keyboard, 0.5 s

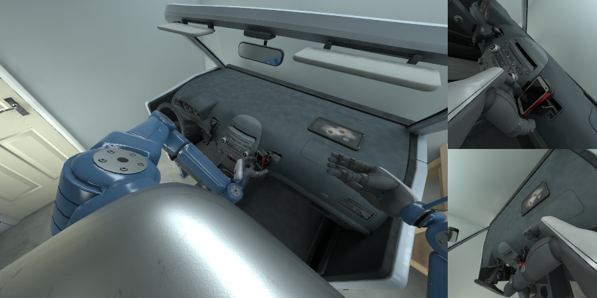R 382 414 313, -78 11 62, 61 39 69, 136, tips 21 -15 175, 30 148 177, 6 149 178, -18 150 173, -40 147 146. L 200 679 504, 89 29 36, 41 -10 -91, 51, tips 22 -17 177, 21 -116 178, 9 -62 105, -14 -57 94, -31 -56 85. Camera 1635, 0 73 68, 100 0 0

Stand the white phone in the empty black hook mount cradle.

L> x9 thumb -1 -6 0
